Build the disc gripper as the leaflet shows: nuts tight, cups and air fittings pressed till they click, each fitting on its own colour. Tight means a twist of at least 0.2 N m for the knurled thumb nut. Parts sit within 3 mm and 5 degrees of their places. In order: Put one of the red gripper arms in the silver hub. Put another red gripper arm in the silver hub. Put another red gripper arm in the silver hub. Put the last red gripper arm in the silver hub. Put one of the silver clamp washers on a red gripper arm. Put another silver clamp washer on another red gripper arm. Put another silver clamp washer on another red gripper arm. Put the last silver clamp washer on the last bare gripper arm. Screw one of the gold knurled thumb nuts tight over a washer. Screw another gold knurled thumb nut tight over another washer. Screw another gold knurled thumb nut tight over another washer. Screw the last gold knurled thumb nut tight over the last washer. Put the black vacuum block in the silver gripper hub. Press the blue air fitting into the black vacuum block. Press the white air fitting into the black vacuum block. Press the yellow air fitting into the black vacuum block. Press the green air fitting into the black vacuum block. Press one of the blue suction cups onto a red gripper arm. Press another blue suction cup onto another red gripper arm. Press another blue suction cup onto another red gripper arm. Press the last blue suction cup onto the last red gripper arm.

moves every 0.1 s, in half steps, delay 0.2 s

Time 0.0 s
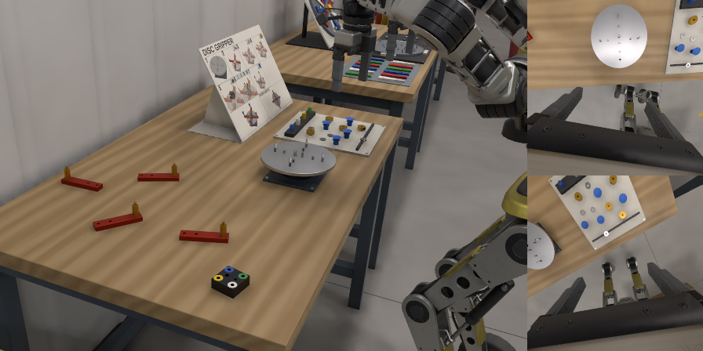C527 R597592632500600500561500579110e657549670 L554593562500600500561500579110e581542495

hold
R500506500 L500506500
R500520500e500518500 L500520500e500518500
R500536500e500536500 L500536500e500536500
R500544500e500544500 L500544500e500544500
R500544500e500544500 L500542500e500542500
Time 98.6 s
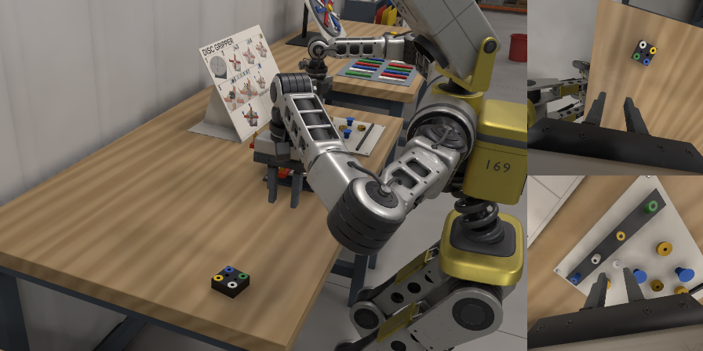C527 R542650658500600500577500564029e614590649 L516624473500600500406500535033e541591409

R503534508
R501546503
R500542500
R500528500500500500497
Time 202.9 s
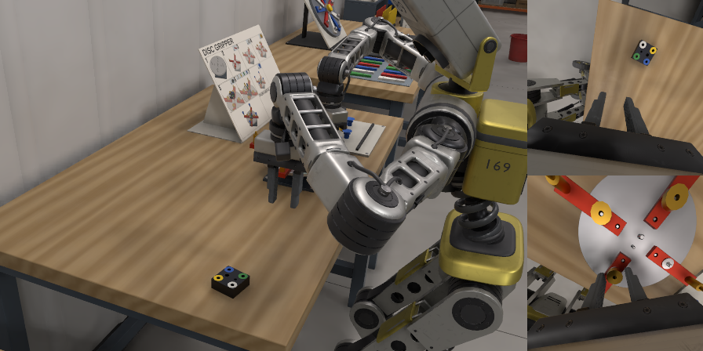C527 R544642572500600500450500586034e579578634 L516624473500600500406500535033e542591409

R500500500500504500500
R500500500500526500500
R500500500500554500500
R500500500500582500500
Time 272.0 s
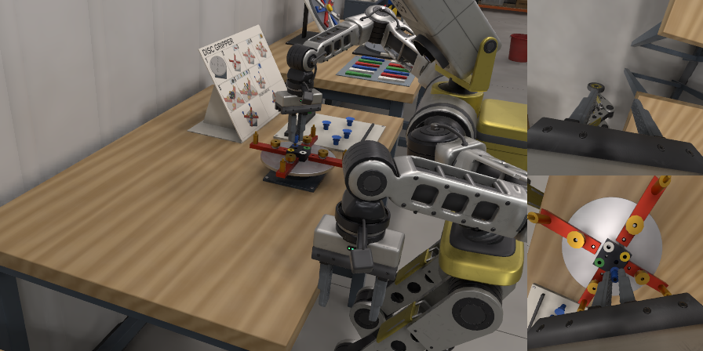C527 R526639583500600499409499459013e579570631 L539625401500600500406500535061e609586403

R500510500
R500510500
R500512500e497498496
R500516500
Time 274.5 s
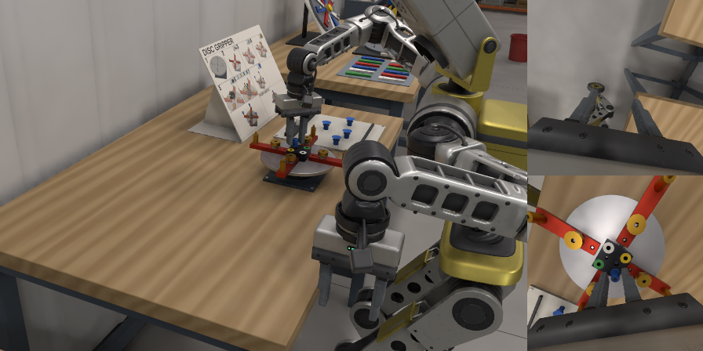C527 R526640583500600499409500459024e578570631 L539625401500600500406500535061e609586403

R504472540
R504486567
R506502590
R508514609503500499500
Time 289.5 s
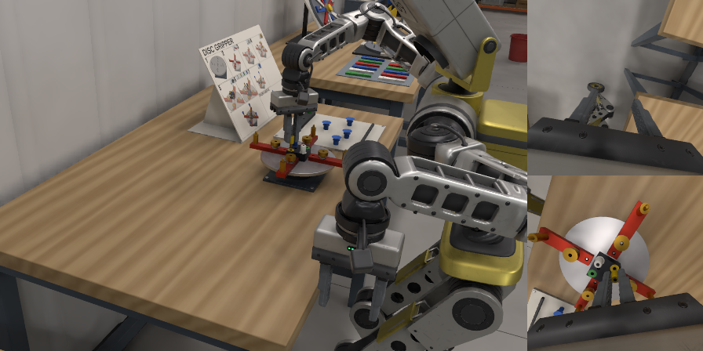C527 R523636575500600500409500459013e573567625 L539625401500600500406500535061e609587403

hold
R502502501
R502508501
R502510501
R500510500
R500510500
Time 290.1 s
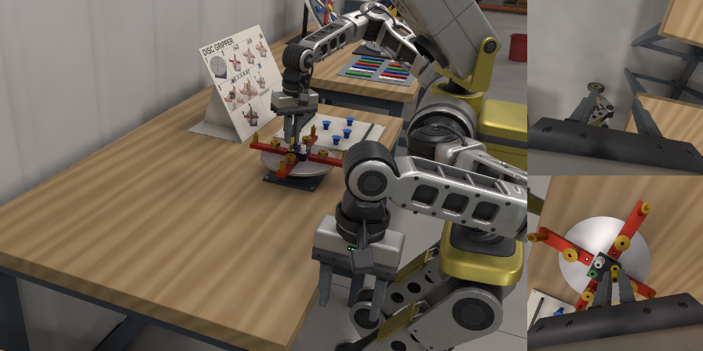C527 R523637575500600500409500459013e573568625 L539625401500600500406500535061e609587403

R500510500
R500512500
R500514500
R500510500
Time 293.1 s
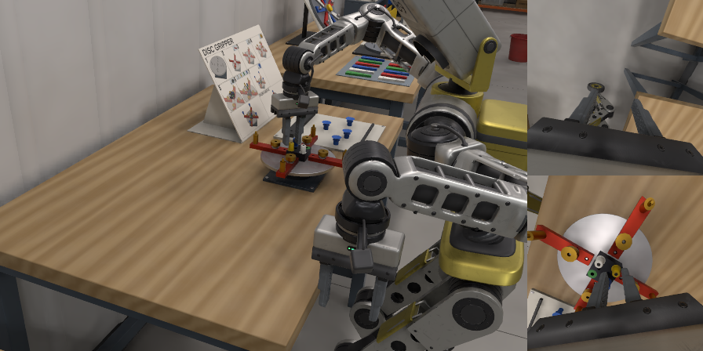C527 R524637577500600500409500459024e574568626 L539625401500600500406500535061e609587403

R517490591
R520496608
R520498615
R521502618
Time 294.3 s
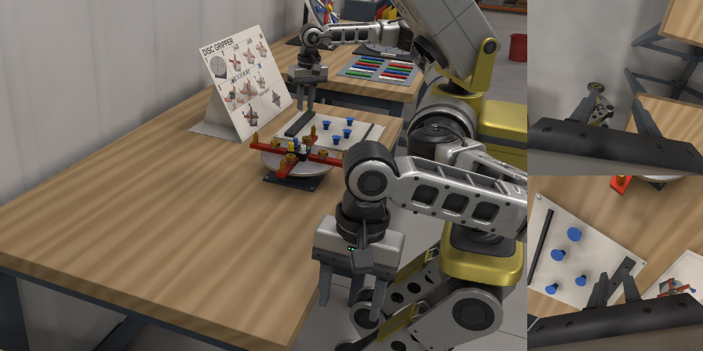C527 R535638644500600499409500459024e607579647 L539625401500600500406500535061e609587403

R520516615
R520516613
R516516602
R512514582
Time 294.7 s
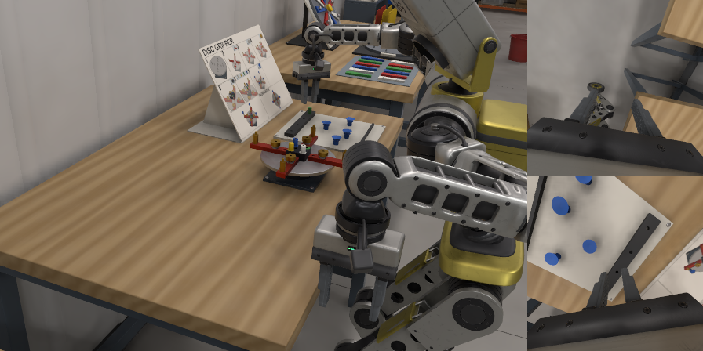C527 R540642670500600499409500459024e609582648 L539625401500600500406500535061e609587403

R509512558
R503514530
R498514513
R497508505
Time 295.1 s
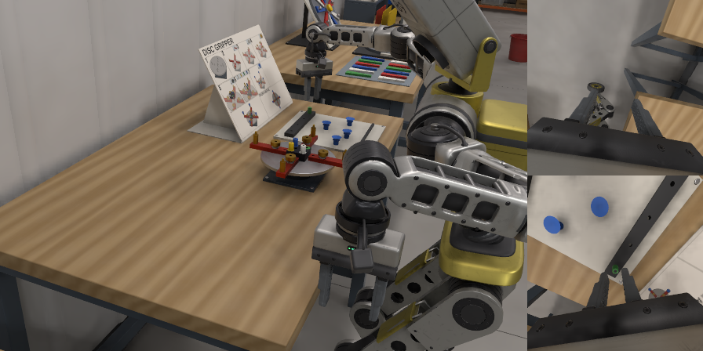C527 R543645686500600499409500459024e604585647 L539625401500600500406500535061e609587403

hold
hold
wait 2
R498510499
R498520499
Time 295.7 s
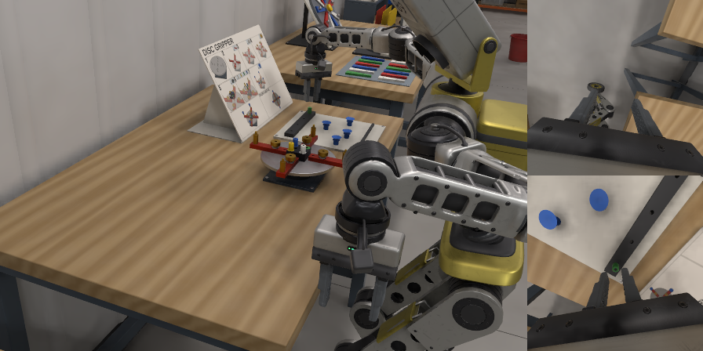C527 R543646687500600500409500459024e603586647 L539625401500600500406500535061e609587403

R498534499
R498540499
R500534500
R499522502500500500496
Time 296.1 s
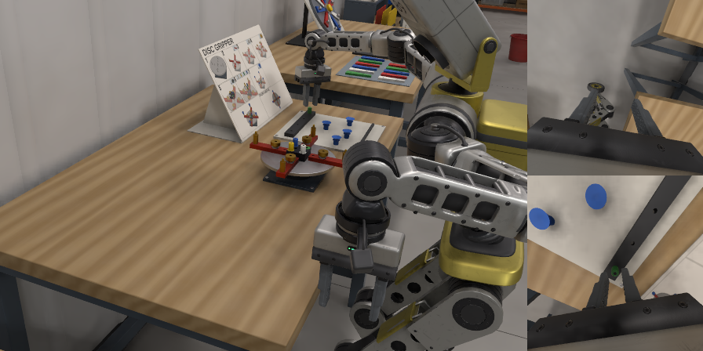C527 R542652687500600500409500459024e602588647 L539625401500600500406500535061e609587403

R500512500
R500504500500500500476
hold
hold
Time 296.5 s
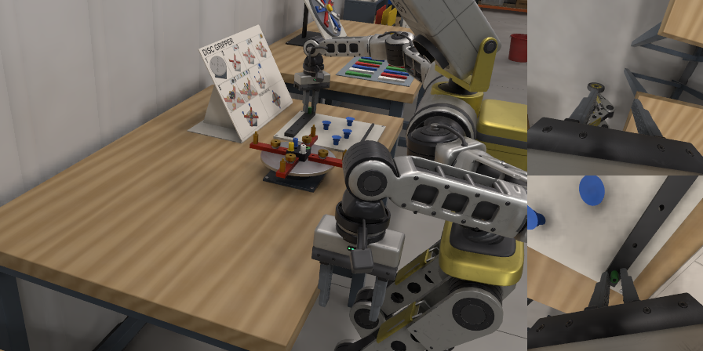C527 R542656687500600500409500459013e601590647 L539625401500600500406500535061e609587403

hold
R500486500
R499470497
R499454488
R498444477e518472500
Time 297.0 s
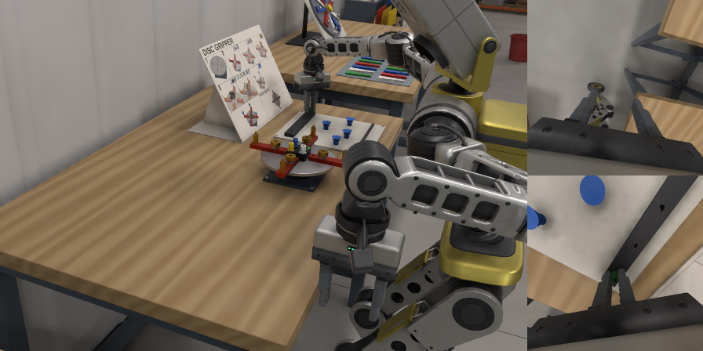C527 R542655687500600500409500459013e601589647 L539625401500600500406500535061e609587403

R496448453e526470502
R493460429e530472502
R492470404e532480503
R491472388
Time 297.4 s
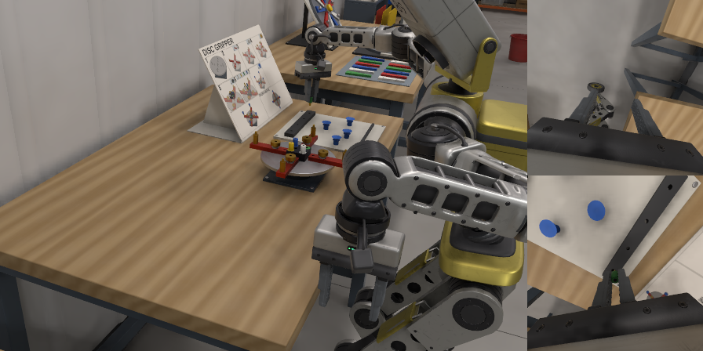C527 R542644681500600500409500459013e605584647 L539625401500600500406500535061e609587403

R490472381
R489474378
R488474377
R488472377
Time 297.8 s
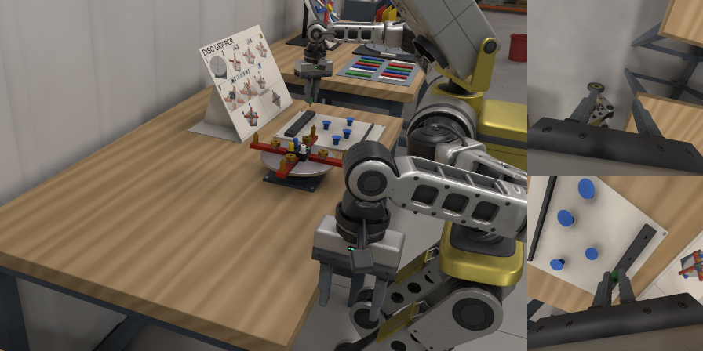C527 R540638659500600501409500459013e612580648 L539625401500600500406500535061e609587403

R488472377e474472489
R489474376e467468486
R489478376e458468481
R489484376e451470478
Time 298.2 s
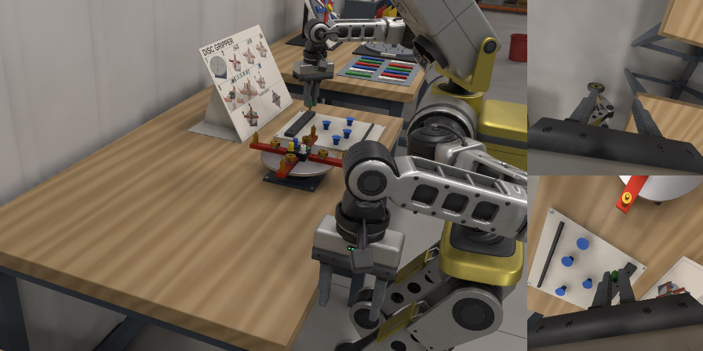C527 R538632632500600501409500459013e609576646 L539625401500600500406500535061e609587403

R487492375e443468471
R488498377497502501500
R489504385
R491508397
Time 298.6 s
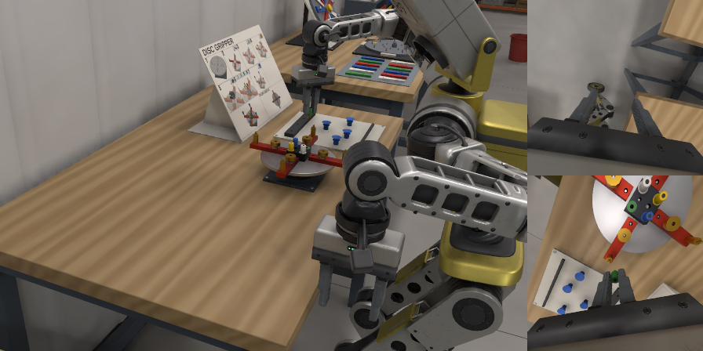C527 R536629605500600501409500459013e598569641 L539625401500600500406500535061e609587403

R492520422
R496532446
R498534472
R498528490
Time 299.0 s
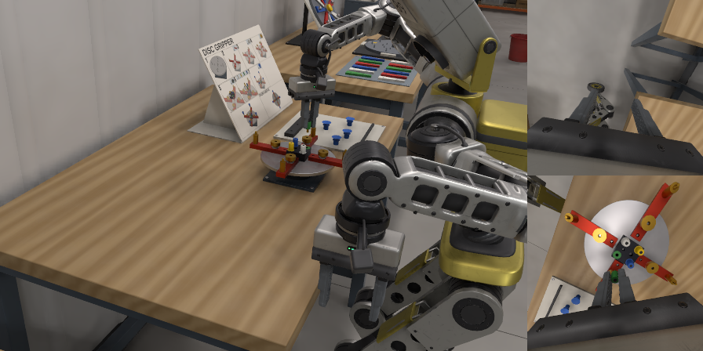C527 R534631584500600500408500460013e585566633 L539625401500600500406500535061e609587403

R498518499
R500506500
R500500500
hold
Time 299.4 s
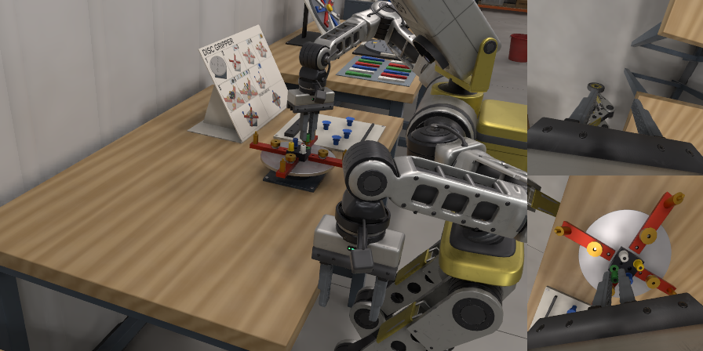C527 R534637580500600499408500460013e582567632 L539625401500600500406500535061e609587403

hold
R500502500
R503506499
R504510500
R502510501
R500510500501500498500
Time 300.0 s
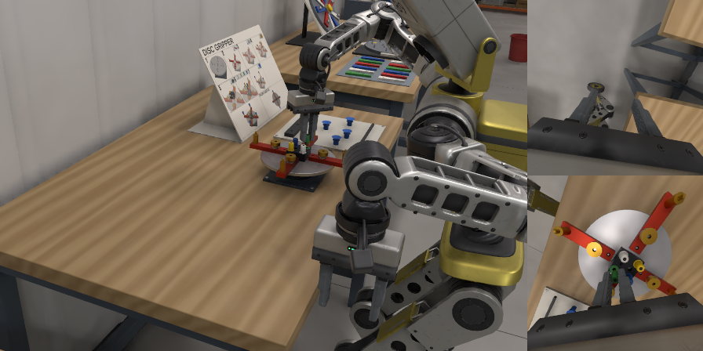C527 R534637580500600499408500460013e582568632 L539625401500600500406500535061e609587403

R500510500
R500512500
R500516500
R500520500
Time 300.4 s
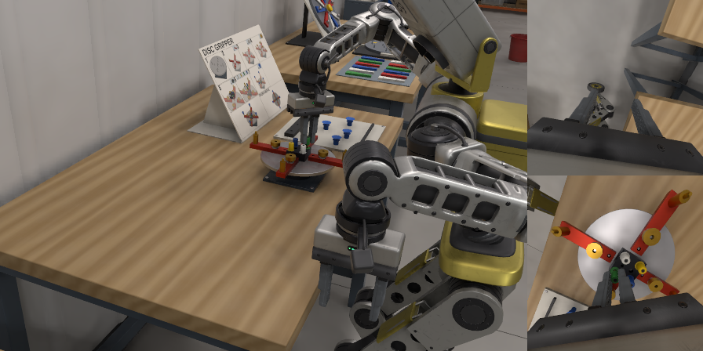C527 R534639580500600500408500460013e581568632 L539625401500600500406500535061e609587403

R500524500
R500528500
R500532500
R500516500
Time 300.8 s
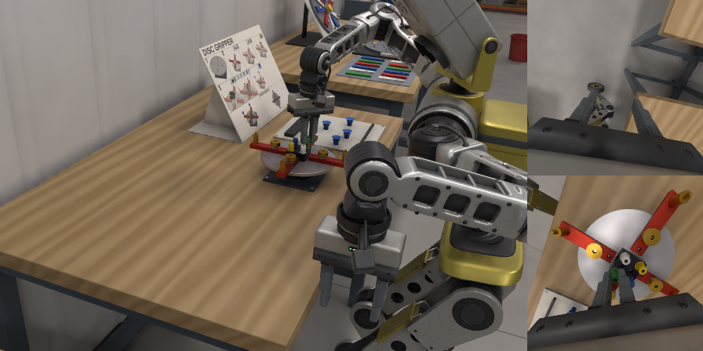C527 R534640580500600500408500460013e581568632 L539625401500600500406500535061e609587403

R499520502
hold
R499514502
R499510502
R500504500500500500500
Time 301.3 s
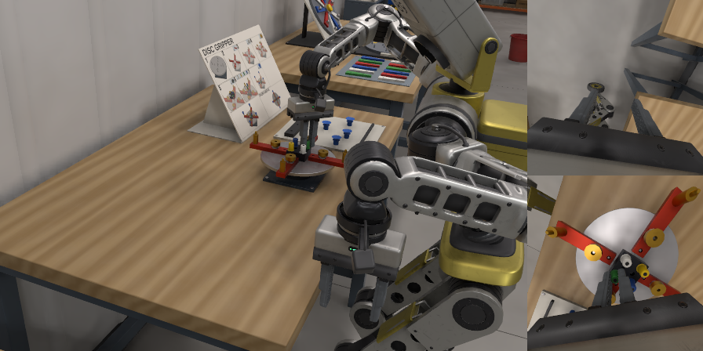C527 R534641580500600500408500460013e580569632 L539625401500600501406500535061e609587403

R500502500
hold
hold
R500502500500500500510
hold
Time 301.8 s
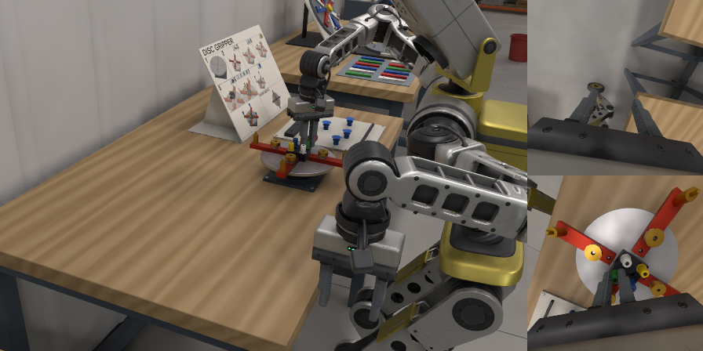C527 R534641580500600500408500460013e581569632 L539625401500600500406500535061e609587403

hold
hold
R499492502
R501480503
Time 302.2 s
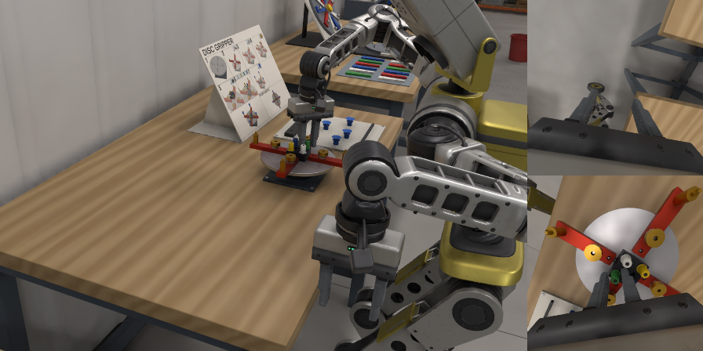C527 R534642580500600500409500460023e581570632 L539625401500600500406500535061e609587403

R506470510500500500506
R512464521
R521466542500500500509e546488523
R532478565e565498535
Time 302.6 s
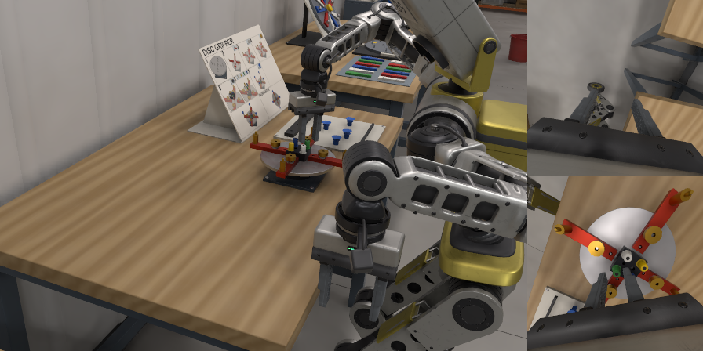C527 R535637581500600500408500460029e582568633 L539625401500600500406500535061e609587403

R545490585500498500503
R551496599
R553504605501500498500
R554516603
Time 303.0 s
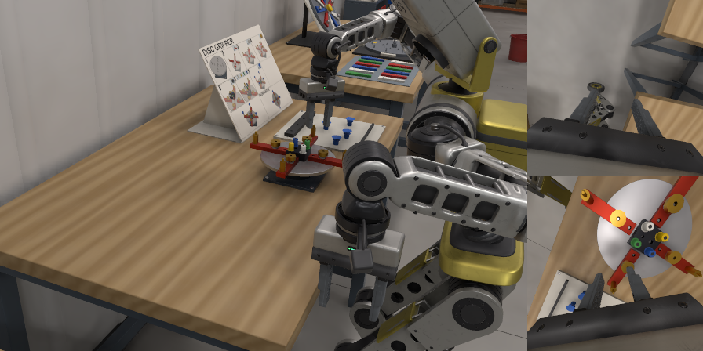C527 R543633597500600500409499459041e596569640 L539625401500600500406500535061e609586403

R553530600
R549546594
R542554581
R532548565
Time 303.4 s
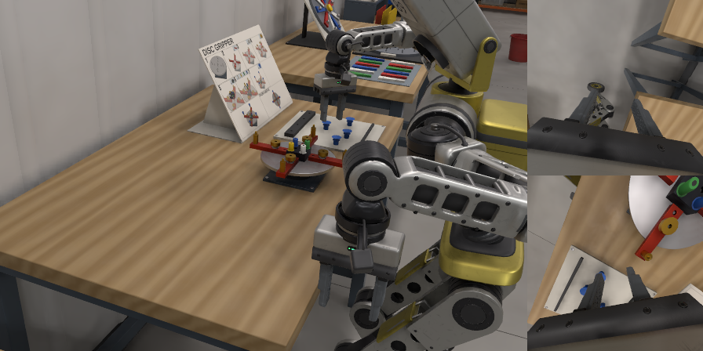C527 R554637619500600500409500459041e617579648 L539625401500600501406500535061e609586403

R522538545
R512528524
R504518509500498500500
R501508503
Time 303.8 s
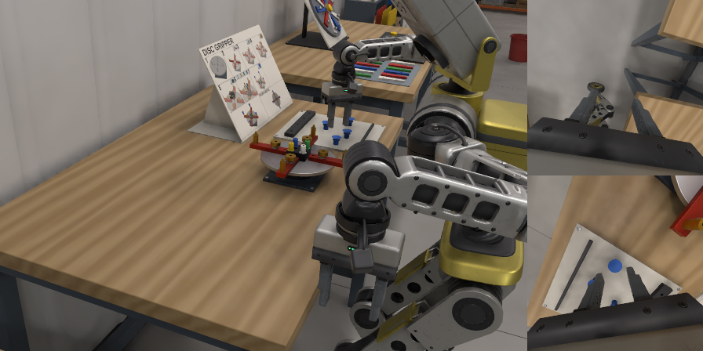C527 R560647631500600500409500459041e629587649 L539625401500600500406500535061e609586403

hold
hold
R500500500
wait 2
R498506495
R496516489502502501500
R496530491
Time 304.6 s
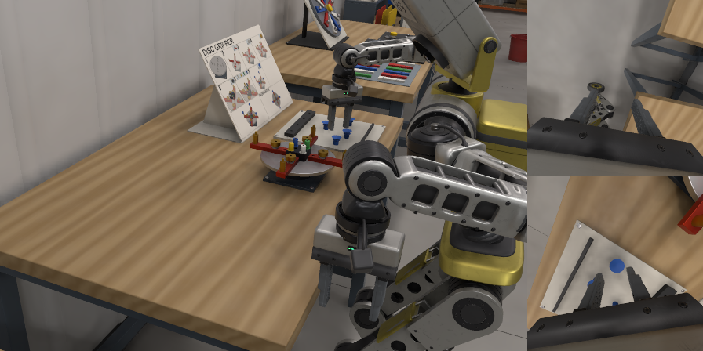C527 R560648632500600500409500458041e630588649 L539625401500600500406500535061e609586403

R497540496
R500536500
R500526500500500500495
R500514500
